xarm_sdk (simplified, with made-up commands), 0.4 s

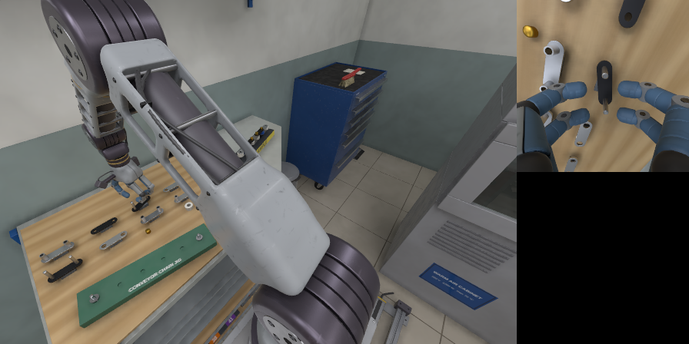R 895 32 67, 1 1 -100, 93 36 1, 34, tips 18 -25 131, 18 25 130, -18 25 131, -18 -25 131. Base. Camera 242 127 604, 51 -57 -65, -74 -67 0
arm.set_servo_cartesian([895.5, 31.8, 66.5, 179.5, -0.2, 110.9])
arm.set_gripper_position(226)
arm.move_thumb(18.4, -24.9, 130.8)
arm.move_index(18.4, 24.7, 130.4)
arm.move_middle(-18.4, 24.7, 130.7)
arm.move_ring(-18.4, -24.7, 130.6)
base.move(0.0, 0.0, 0.0)

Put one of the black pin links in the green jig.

arm.set_servo_cartesian([900.4, 31.7, 34.8, 179.5, -0.2, 110.8])
arm.set_gripper_position(222)
arm.move_thumb(18.4, -24.5, 130.9)
arm.move_index(18.4, 24.0, 130.5)
arm.move_middle(-18.4, 23.8, 130.7)
arm.move_ring(-18.4, -23.8, 130.6)
